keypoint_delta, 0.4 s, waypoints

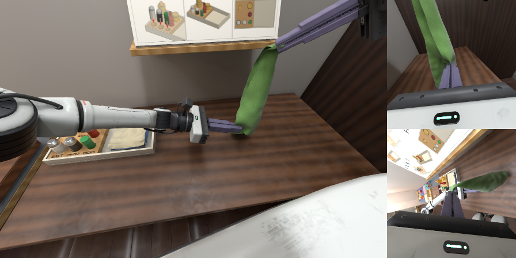R 191 105 335, -77 60 19, 56 80 -23, 2. L 151 364 324, 97 23 6, 6 0 -100, 3. Base. Head -19 49. Camera 1302, 0 75 66, 100 0 0

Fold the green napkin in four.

R499501495505507499499499498 L474491459495499554488499544 B500500500 E501500
